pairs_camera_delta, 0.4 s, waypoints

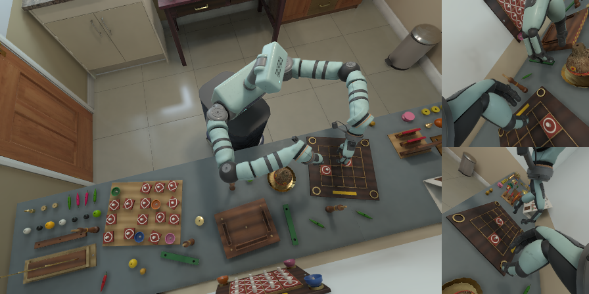R 414 71 964, 7 35 93, 100 2 -8, 29, tips 12 19 105, 20 60 105, 5 60 105. L 550 42 968, 6 35 94, 7 -94 34, 29, tips 13 -19 104, 20 -60 105, 5 -60 106. Base. Camera 1182, -7 -35 -94

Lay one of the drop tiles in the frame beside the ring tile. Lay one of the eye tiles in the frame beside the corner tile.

R: position x=-2 y=+1 z=-1 rotation rx=+0.1 ry=+0.2 rz=-0.1 grip=+1 thumb thumb_x=+0 thumb_y=+0 thumb_z=+0 index index_x=+0 index_y=+0 index_z=+0 middle middle_x=+0 middle_y=+0 middle_z=+0 | L: position x=-2 y=+1 z=-1 rotation rx=+0.1 ry=+0.2 rz=-0.1 grip=-1 thumb thumb_x=+0 thumb_y=+0 thumb_z=+0 index index_x=+0 index_y=+0 index_z=+0 middle middle_x=+0 middle_y=+0 middle_z=+0 | base forward=-9 left=-76 turn_left=-10.2
